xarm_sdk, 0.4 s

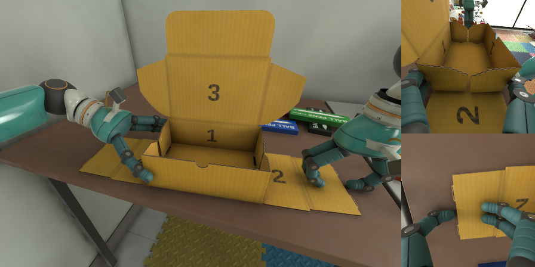R 465 -178 782, 0 10 -100, -4 99 10, 44, tips 0 -31 129, 12 30 131, -12 30 131. L 455 163 817, 1 -91 -42, -100 -1 0, 126, tips 0 78 143, 12 -77 144, -12 -75 145. Base. Head 13 34. Camera 194 20 1049, 81 19 -56, 23 -97 0
right.set_servo_cartesian([465.5, -177.6, 782.1, 174.3, 0.0, -177.5])
right.set_gripper_position(298)
right.move_thumb(0.0, -31.4, 129.3)
right.move_index(11.5, 30.0, 130.8)
right.move_middle(-11.5, 29.8, 130.6)
left.set_servo_cartesian([454.5, 163.3, 816.9, -180.0, -65.3, -89.3])
left.set_gripper_position(850)
left.move_thumb(0.0, 78.0, 143.5)
left.move_index(11.5, -77.0, 143.8)
left.move_middle(-11.5, -75.2, 144.5)
base.move(0.0, 0.0, 0.0)
head.move(13.0, 33.9)

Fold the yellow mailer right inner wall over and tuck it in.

right.set_servo_cartesian([465.1, -162.7, 780.1, 174.2, -0.1, -177.5])
right.set_gripper_position(299)
right.move_thumb(0.0, -31.0, 130.2)
right.move_index(11.5, 29.8, 131.0)
right.move_middle(-11.5, 29.9, 130.5)
left.set_servo_cartesian([454.4, 163.7, 815.1, -180.0, -65.1, -89.1])
left.set_gripper_position(815)
left.move_thumb(0.0, 62.4, 149.0)
left.move_index(11.5, -66.3, 148.6)
left.move_middle(-11.5, -60.2, 149.1)
base.move(0.0, -0.1, 0.0)
